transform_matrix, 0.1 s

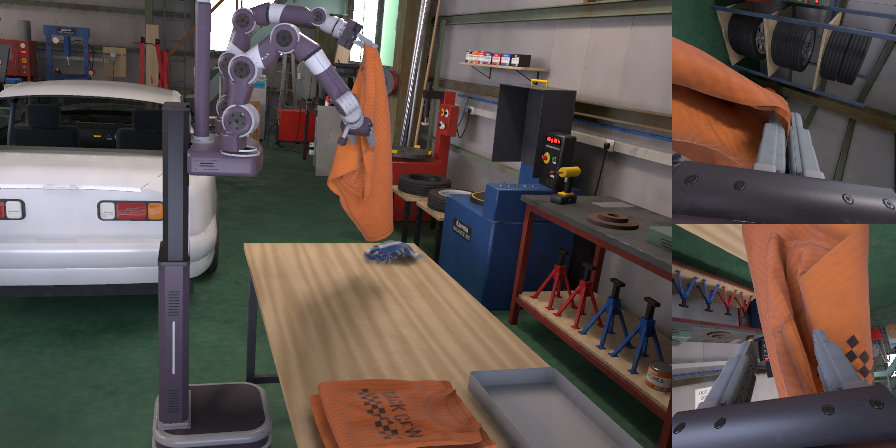R 485 -153 1355, 46 64 -61, -82 57 -1, 60. L 535 -16 1667, 83 -36 -42, 38 -16 91, 7. Base. Camera -106 -2235 1654, 23 93 -27, 97 -22 7
right matrix: -0.347 -0.818 0.458 0.485 -0.506 0.575 0.643 -0.153 -0.790 -0.009 -0.614 1.355; gripper: 0.060
left matrix: 0.397 0.384 0.833 0.535 0.918 -0.162 -0.363 -0.016 -0.004 0.909 -0.417 1.667; gripper: 0.007
base: 0.000 0.000 0.000

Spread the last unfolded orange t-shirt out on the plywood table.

right matrix: -0.347 -0.818 0.459 0.489 -0.506 0.575 0.643 -0.146 -0.790 -0.009 -0.613 1.349; gripper: 0.057
left matrix: 0.398 0.383 0.834 0.535 0.918 -0.162 -0.363 -0.016 -0.004 0.909 -0.416 1.667; gripper: 0.005
